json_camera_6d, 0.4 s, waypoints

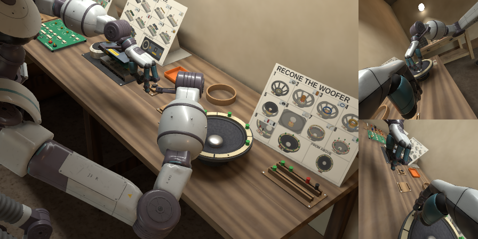R 27 -20 1715, -2 75 66, 17 -64 75, 2, tips 22 49 152, 33 68 154, 9 76 154. L -123 -121 1816, 17 92 35, -78 -9 62, 0, tips 29 -54 100, 26 -59 153, 8 -55 93. Base. Camera 1172, 3 -80 -60
{"right": {"position": [0.027, -0.020, 1.715], "rotation": [-0.985, -0.130, 0.116, 0.173, -0.644, 0.745], "gripper": 0.002, "thumb": [0.022, 0.049, 0.152], "index": [0.033, 0.068, 0.154], "middle": [0.009, 0.076, 0.154]}, "left": {"position": [-0.123, -0.121, 1.816], "rotation": [-0.600, 0.381, -0.703, -0.781, -0.091, 0.618], "gripper": 0.000, "thumb": [0.029, -0.054, 0.100], "index": [0.026, -0.059, 0.153], "middle": [0.008, -0.055, 0.093]}, "base": [0.000, 0.000, 0.000]}

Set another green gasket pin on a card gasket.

{"right": {"position": [0.025, -0.018, 1.714], "rotation": [-0.985, -0.130, 0.116, 0.173, -0.644, 0.745], "gripper": 0.000, "thumb": [0.021, 0.053, 0.151], "index": [0.033, 0.068, 0.154], "middle": [0.009, 0.073, 0.153]}, "left": {"position": [-0.123, -0.121, 1.816], "rotation": [-0.601, 0.383, -0.701, -0.780, -0.090, 0.619], "gripper": 0.000, "thumb": [0.030, -0.055, 0.100], "index": [0.026, -0.060, 0.153], "middle": [0.008, -0.054, 0.093]}, "base": [0.000, 0.000, 0.000]}
